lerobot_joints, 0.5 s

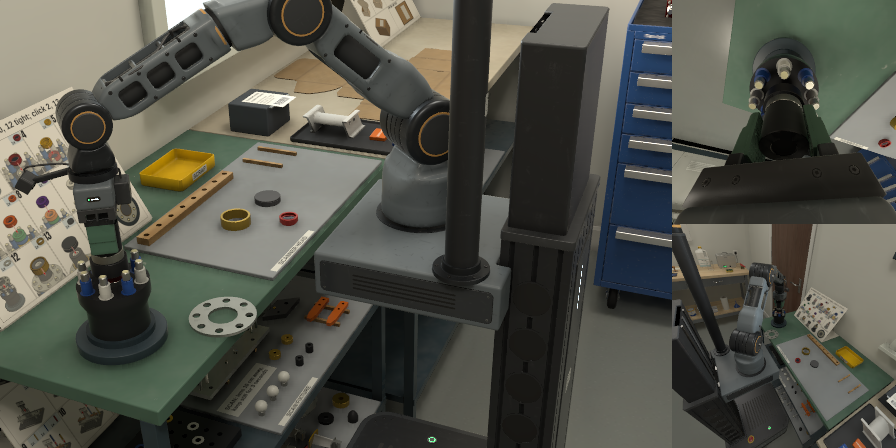R joints -47 38 78 0 63 -167, 430 394 1008, 0 0 -100, 56 -83 0, 46. Torso joints 526. Base. Camera -353 1289 1626, 36 -80 -47, -92 -40 -3
{"j1.pos": -46.8, "j2.pos": 38.2, "j3.pos": 78.2, "j4.pos": -0.1, "j5.pos": 63.5, "j6.pos": -167.2, "grip.pos": 49, "t1.pos": 526.4, "forward.pos": 0.0, "left.pos": 0.0, "turn_left.pos": 0.0}

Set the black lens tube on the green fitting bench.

{"j1.pos": -46.5, "j2.pos": 33.8, "j3.pos": 72.8, "j4.pos": -0.1, "j5.pos": 73.4, "j6.pos": -166.5, "grip.pos": 34, "t1.pos": 526.4, "forward.pos": 0.0, "left.pos": 0.0, "turn_left.pos": 0.0}
